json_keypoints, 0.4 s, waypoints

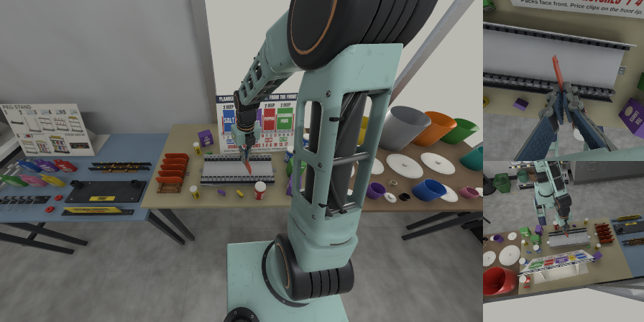R 443 84 929, 0 0 -100, 34 -94 0, 2. Base. Camera -5 130 1477, 62 -4 -78, -7 -100 0
{"arm": {"points": [443.4, 84.3, 1049.1, 439.4, 94.3, 929.1, 446.9, 73.7, 929.1]}, "base": [0.0, 0.0, 0.000]}

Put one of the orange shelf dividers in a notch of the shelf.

{"arm": {"points": [464.3, -40.6, 1026.9, 464.6, -31.4, 906.8, 463.6, -51.4, 907.0]}}
